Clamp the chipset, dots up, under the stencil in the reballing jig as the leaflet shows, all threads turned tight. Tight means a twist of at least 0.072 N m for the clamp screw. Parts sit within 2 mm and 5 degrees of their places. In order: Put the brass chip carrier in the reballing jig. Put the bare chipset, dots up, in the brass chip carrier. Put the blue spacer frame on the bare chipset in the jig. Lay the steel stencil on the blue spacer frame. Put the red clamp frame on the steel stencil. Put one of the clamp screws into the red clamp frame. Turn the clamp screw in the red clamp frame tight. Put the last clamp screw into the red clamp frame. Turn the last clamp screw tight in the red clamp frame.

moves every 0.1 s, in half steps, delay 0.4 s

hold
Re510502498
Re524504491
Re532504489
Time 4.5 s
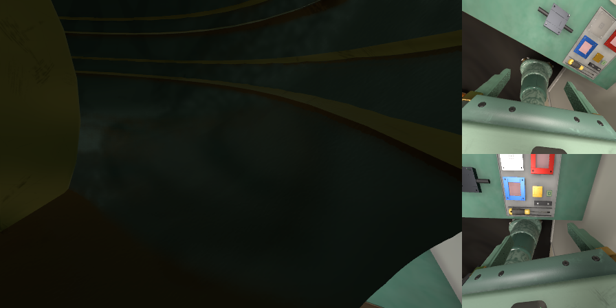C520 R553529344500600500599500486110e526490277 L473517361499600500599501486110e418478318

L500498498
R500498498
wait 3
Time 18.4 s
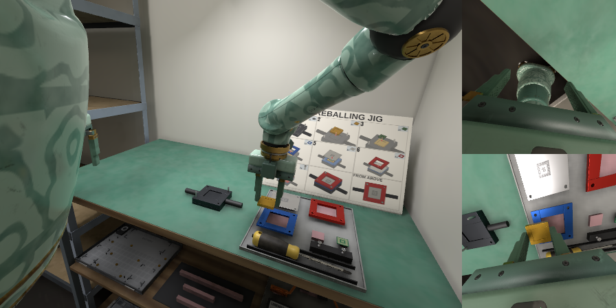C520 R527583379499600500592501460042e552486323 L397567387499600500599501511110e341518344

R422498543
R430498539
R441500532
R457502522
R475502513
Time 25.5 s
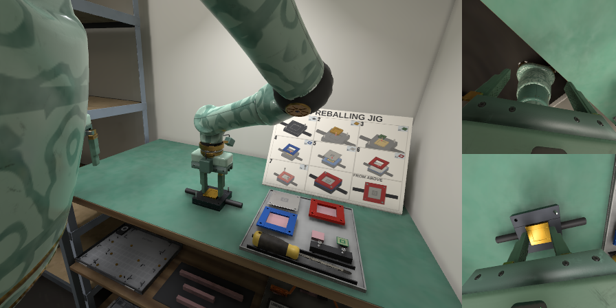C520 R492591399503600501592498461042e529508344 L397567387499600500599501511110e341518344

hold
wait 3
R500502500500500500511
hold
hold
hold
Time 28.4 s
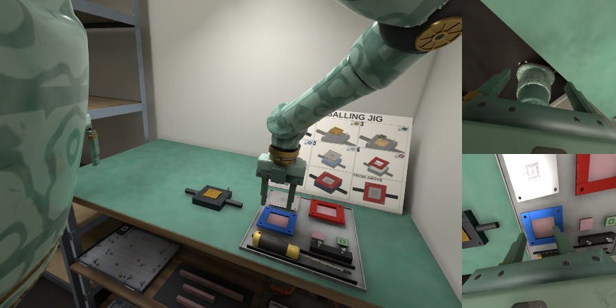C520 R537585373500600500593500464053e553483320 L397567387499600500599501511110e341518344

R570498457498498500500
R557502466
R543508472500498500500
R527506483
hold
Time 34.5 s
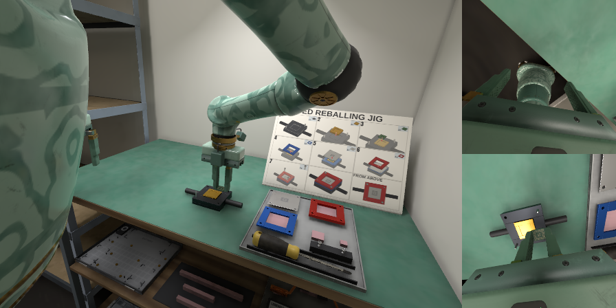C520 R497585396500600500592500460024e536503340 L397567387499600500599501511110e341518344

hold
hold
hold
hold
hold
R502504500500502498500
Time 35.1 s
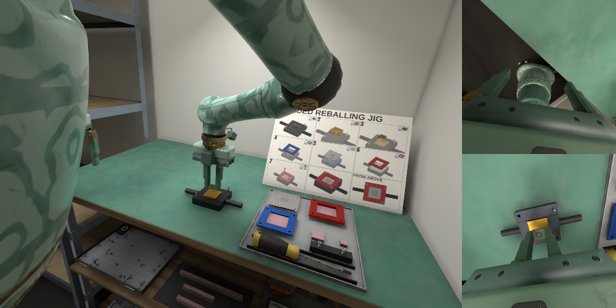C520 R492585399500600500592500461024e532506343 L397567387499600500599501511110e341518344

R502508502
R500516500
R500522498
R500520500
R500512500
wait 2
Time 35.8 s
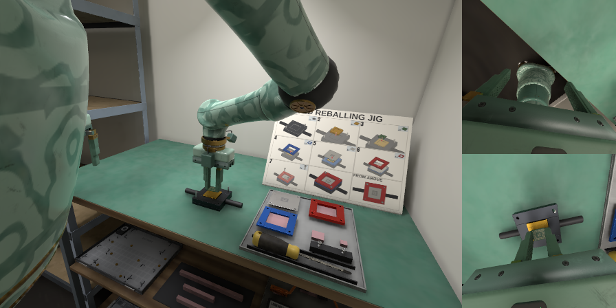C520 R492588399501600500592499460024e531507344 L397567387499600500599501511110e341518344

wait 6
R500498502
hold
R498500500
hold
hold
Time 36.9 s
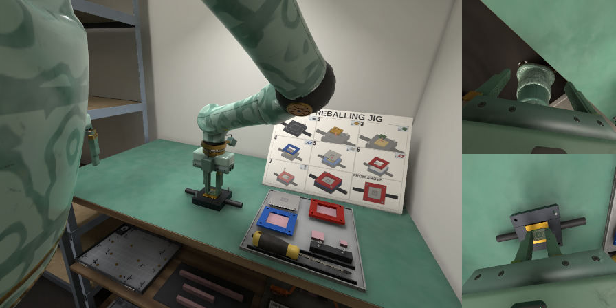C520 R492591399501600500592500460024e530508344 L397567387499600500599501511110e341518344

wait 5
R500500500498500500540
R500500500498500500540
R500500500500500500540
R500500500502500500533
R500498498
hold
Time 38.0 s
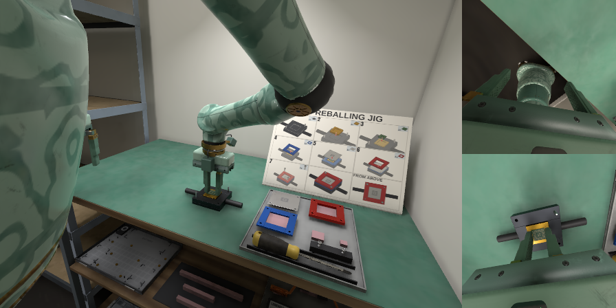C520 R492591399501600500592499460039e529508344 L397567387499600500599501511110e341518344

R500492500
R500482500
R500474500
R502472500
R508478496
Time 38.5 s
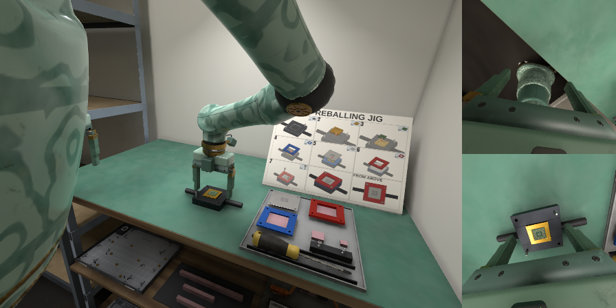C520 R492591399500600500592500460098e530508344 L397567387499600500599501511110e341518344

R517490487
R533498479
R547498470
R560498461
R570500455
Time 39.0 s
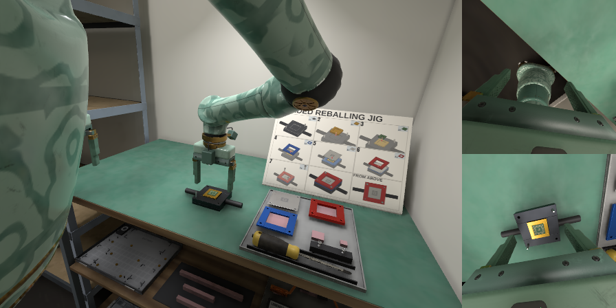C520 R492585399500600500592500460098e532505343 L397567387499600500599501511110e341518344

R574500453
R576498453
R576498451
R578500451
R572500455
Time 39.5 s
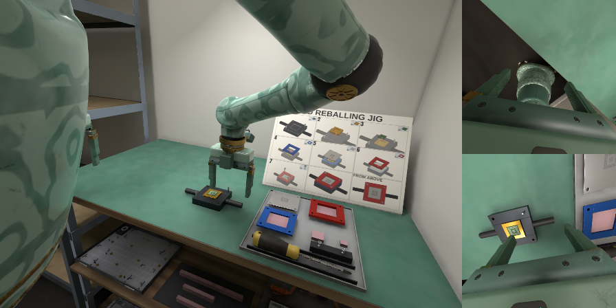C520 R507585390500600500592500460098e542499334 L397567387499600500599501511110e341518344

R564498459498500500500
R553500466
R539506474
R523508483
R510504494
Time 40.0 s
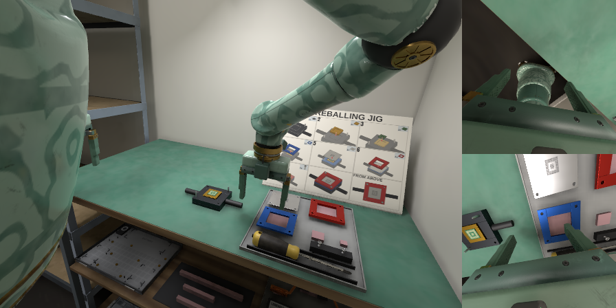C520 R528585378500600500592500460098e551488323 L397567387499600500599501511110e341518344

hold
hold
hold
hold
hold
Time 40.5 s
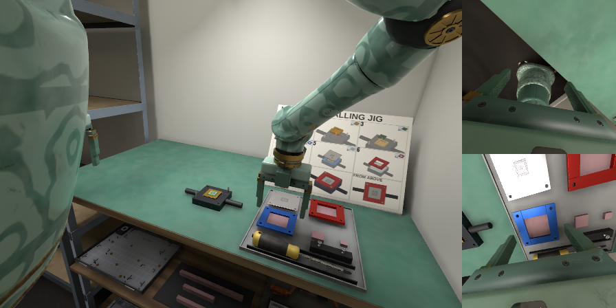C520 R537586372500600500592500460098e553483320 L397567387499600500599501511110e341518344

hold
R498504500
R496508502
R498510502
R500510500
R500518498
R500526498
R500524500
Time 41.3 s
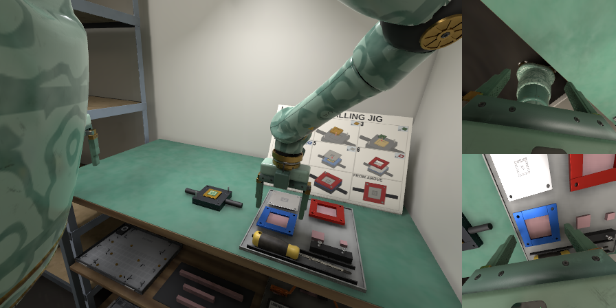C520 R536587372500600500592500460098e553485320 L397567387499600500599501511110e341518344

R500516500502500500500
hold
R500502498
hold
hold
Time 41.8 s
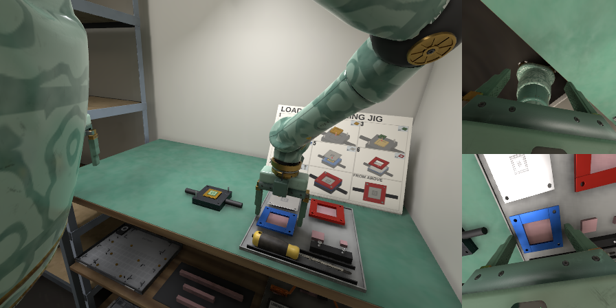C520 R536592372500600500592500460098e552488321 L397567387499600500599501511110e341518344

hold
hold
hold
R500498500500500500483
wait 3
R498494500
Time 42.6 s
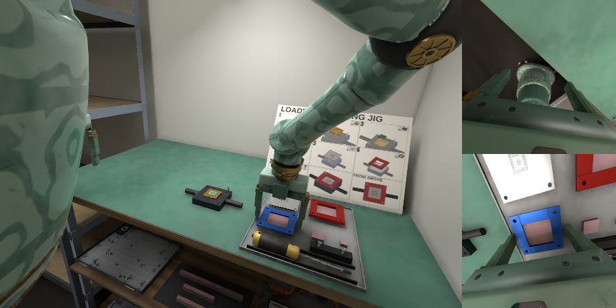C520 R536593372500600500592500460098e551489321 L397567387499600500599501511110e341518344

R498486500
R500476500
R500466500
R494464502
R482472509
R467482519
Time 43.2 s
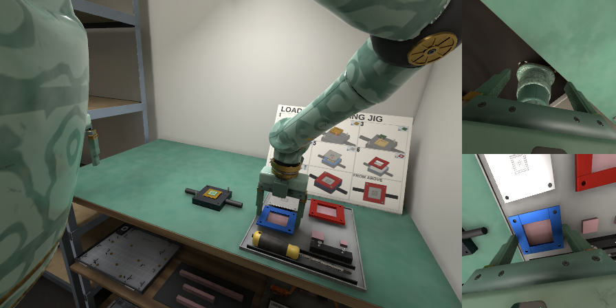C520 R536592372500600500592500460089e552488321 L397567387499600500599501511110e341518344

R451492530
R441496536
R432498541
R424500545
R422500545
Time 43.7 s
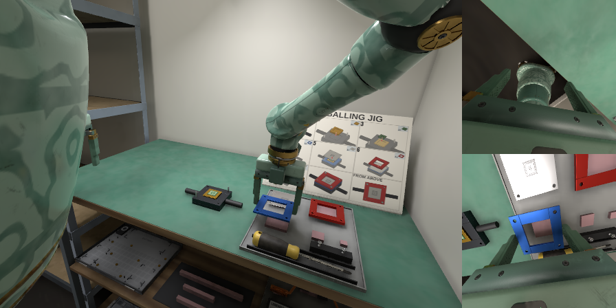C520 R532584375500600500592500460089e553485321 L397567387499600500599501511110e341518344

R424498545e464534548
R424498547
R428498543
R436498539
R447500530
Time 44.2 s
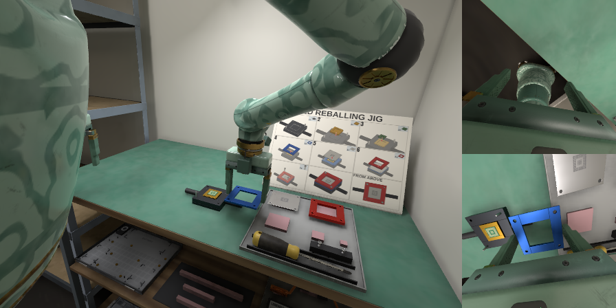C520 R513584386500600500592500460089e545496330 L397567387499600500599501511110e341518344

R461504522
R477504513
R490500504
R498498500
hold
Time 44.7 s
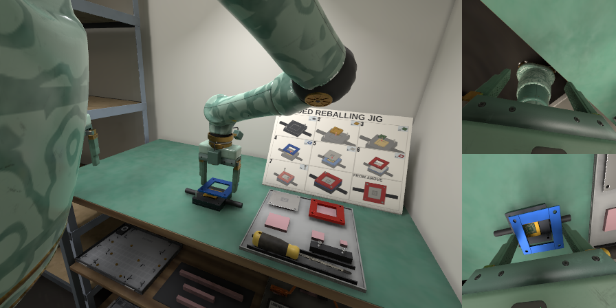C520 R495584397500600500592500460089e534504342 L397567387499600500599501511110e341518344

hold
hold
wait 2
R500502500
R500508500
R500512500
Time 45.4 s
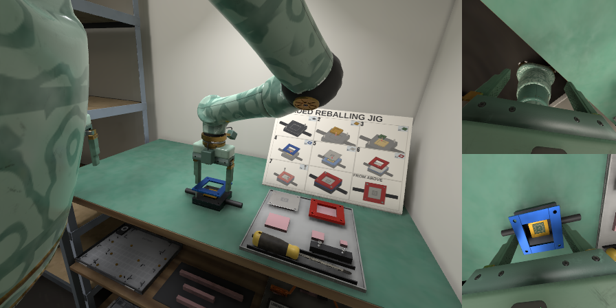C520 R492585399500600500592500460089e532505343 L397567387499600500599501511110e341518344

R500514500
R500516498
R500518498
R500516500
R500512500
hold
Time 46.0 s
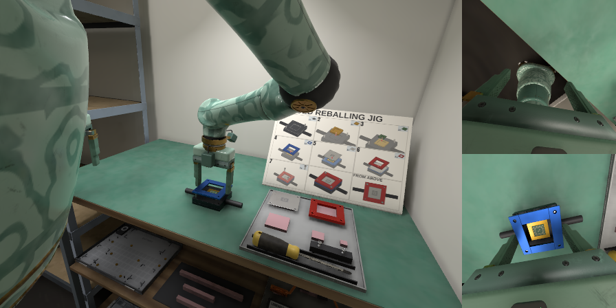C520 R492587399500600500592500460089e531507344 L397567387499600500599501511110e341518344

hold
hold
hold
hold
hold
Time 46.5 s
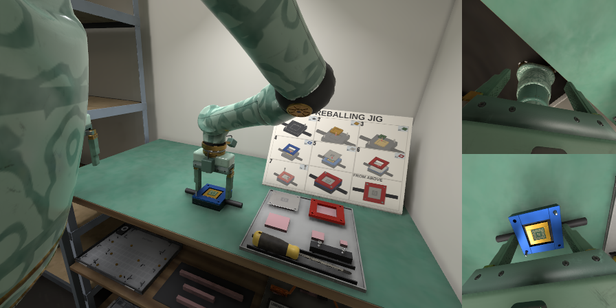C520 R492591399500600500592500460089e530508343 L397567387499600500599501511110e341518344

hold
R500500500500500500510
R500500500500500500509
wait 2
R500492498
R500480498
R500472500
R500468500
R508474500
